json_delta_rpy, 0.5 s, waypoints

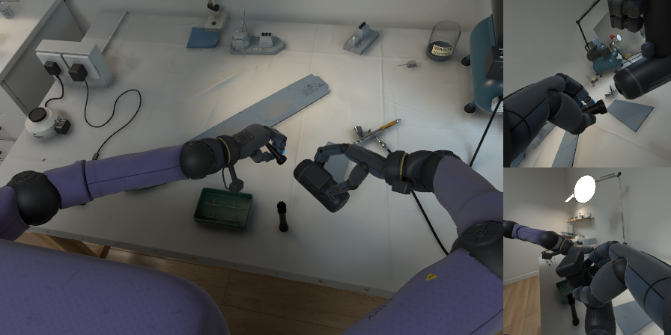R 515 -287 218, -35 71 -61, 74 61 28, 35, tips 17 15 106, 26 66 107, 7 66 107. L 610 -166 148, 31 -36 -88, -74 50 -46, 5, tips 15 -29 104, 26 -49 106, 7 -49 106. Camera 93 -313 896, 52 21 -83, 22 -97 -11

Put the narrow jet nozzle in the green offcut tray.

{"right": {"position": {"x": -0.4, "y": 0.0, "z": 0.8}, "rotation": {"roll": -0.2, "pitch": 0.1, "yaw": -0.1}, "grip": 0.25, "thumb": {"thumb_x": 3.7, "thumb_y": 37.6, "thumb_z": -15.0}, "index": {"index_x": 0.0, "index_y": -26.2, "index_z": -10.2}, "middle": {"middle_x": 0.0, "middle_y": -14.4, "middle_z": -4.2}}, "left": {"position": {"x": -66.1, "y": 74.1, "z": -49.5}, "rotation": {"roll": -4.1, "pitch": 9.4, "yaw": 13.0}, "grip": 0.00, "thumb": {"thumb_x": 8.0, "thumb_y": -33.0, "thumb_z": -17.0}, "index": {"index_x": 0.0, "index_y": 24.4, "index_z": -16.0}, "middle": {"middle_x": 0.0, "middle_y": 15.0, "middle_z": -8.0}}}
